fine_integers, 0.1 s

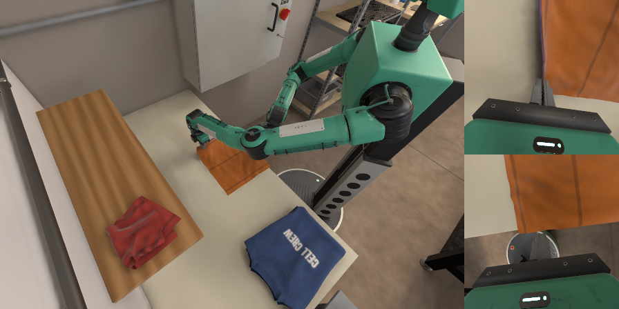R 393 75 844, 8 34 -94, 81 -57 -14, 0. L 718 159 830, -11 -1 -99, -82 57 8, 3. Base. Camera 405 824 1776, 13 -57 -81, -96 -29 5
39291,7481,84446,-25370,-12875,-3299,0,71824,15858,82999,14110,-26952,-582,277,0,0,0

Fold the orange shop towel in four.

37364,11560,83314,-26340,-13766,-2584,49,71816,15905,82992,14108,-26949,-594,28,17,-15,0
